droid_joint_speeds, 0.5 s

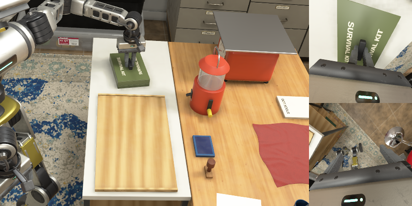R joints -32 128 33 120 116 -71 46, 370 -264 199, 0 0 -100, 0 -100 0, 110. L joints 114 118 -117 101 -102 86 -61, 215 584 51, 0 0 -100, -73 -69 0, 15. Torso joints 427. Base. Camera 926 -723 1162, -30 69 -66, 87 48 11

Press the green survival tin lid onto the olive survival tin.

[0.00, 0.00, 0.00, 0.00, 0.00, 0.00, 0.00, 0.00, -0.01, 0.00, 0.02, 0.01, 0.00, 0.02, 0.00, 0.59, 0.002, 0.000, 0.000, 0.000]
